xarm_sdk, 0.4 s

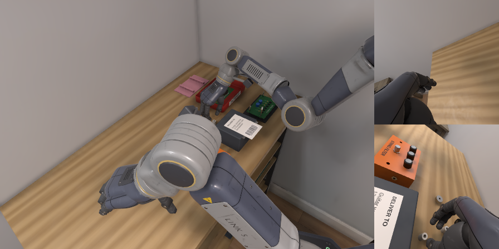R 518 -343 55, 0 0 -100, 71 70 0, 23, tips 15 27 124, 24 66 126, 6 66 125, -10 40 66, -21 39 59. L 553 154 277, 0 0 -100, -100 0 0, 96, tips 15 12 123, 21 -106 124, 4 -106 125, -13 -107 122, -28 -104 102. Base. Camera 377 324 697, 25 -66 -71, -96 -27 -9
right.set_servo_cartesian([518.5, -343.0, 54.6, 179.9, 0.3, 134.5])
right.set_gripper_position(206)
right.move_thumb(14.7, 27.5, 124.2)
right.move_index(23.8, 66.0, 125.8)
right.move_middle(6.3, 65.5, 125.2)
right.move_ring(-10.1, 40.3, 65.7)
right.move_little(-21.0, 38.8, 59.4)
left.set_servo_cartesian([553.2, 154.1, 276.6, 179.9, 0.0, -90.0])
left.set_gripper_position(850)
left.move_thumb(15.0, 12.0, 123.1)
left.move_index(21.1, -105.7, 124.2)
left.move_middle(4.0, -106.2, 125.3)
left.move_ring(-12.6, -106.9, 121.5)
left.move_little(-28.2, -104.4, 102.2)
base.move(0.0, 0.0, 0.0)

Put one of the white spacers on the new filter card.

right.set_servo_cartesian([512.9, -344.8, 54.5, 179.8, 0.2, 145.5])
right.set_gripper_position(210)
right.move_thumb(14.7, 27.6, 124.2)
right.move_index(23.8, 66.7, 125.8)
right.move_middle(6.3, 65.2, 125.1)
right.move_ring(-10.2, 40.2, 65.7)
right.move_little(-21.3, 38.9, 58.9)
left.set_servo_cartesian([553.3, 154.2, 276.5, 179.9, 0.0, -90.0])
